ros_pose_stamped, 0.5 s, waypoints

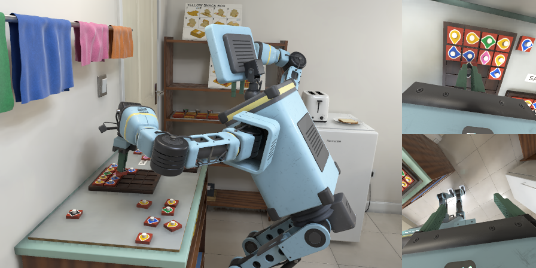R 311 -300 1133, 0 0 -100, 0 -100 0, 110. L 487 413 936, 17 6 -98, 29 -96 -1, 10. Base. Camera -266 1342 1392, 41 -87 -27, -90 -43 3
right_pose: {position: {x: 0.3108, y: -0.3003, z: 1.1326}, orientation: {x: 1.000, y: 0.000, z: 0.000, w: 0.000}}
right_gripper: {position: 0.1100}
left_pose: {position: {x: 0.4871, y: 0.4127, z: 0.9360}, orientation: {x: -0.985, y: -0.146, z: -0.088, w: 0.016}}
left_gripper: {position: 0.0102}
base: {forward: 0.0000, left: 0.0000, turn_left: 0.000}

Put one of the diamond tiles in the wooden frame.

right_pose: {position: {x: 0.3108, y: -0.3001, z: 1.1330}, orientation: {x: 1.000, y: 0.000, z: 0.000, w: 0.000}}
left_pose: {position: {x: 0.4903, y: 0.3695, z: 0.9202}, orientation: {x: -0.990, y: -0.112, z: -0.087, w: 0.010}}
left_gripper: {position: 0.0000}
base: {forward: -0.0001, left: 0.0002, turn_left: 0.000}
